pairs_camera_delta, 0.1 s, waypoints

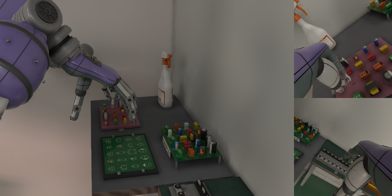R -94 32 632, 1 93 37, 99 -6 14, 96, tips 15 -12 123, 21 106 124, 4 106 125, -13 107 122. L -148 1 1284, 2 93 37, -98 9 -16, 0, tips 15 -38 124, 16 -57 125, 6 -44 68, -10 -40 60. Base. Camera 546, -1 -93 -37

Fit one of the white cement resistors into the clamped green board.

R: position x=+0 y=+0 z=+0 | L: position x=+3 y=+0 z=-46 rotation rx=+0.0 ry=+0.0 rz=+0.2 thumb thumb_x=+2 thumb_y=-16 thumb_z=-6 index index_x=+3 index_y=+17 index_z=-7 middle middle_x=+0 middle_y=+0 middle_z=-3 ring ring_x=+0 ring_y=-1 ring_z=-4 | base forward=+0 left=+0 turn_left=+0.0
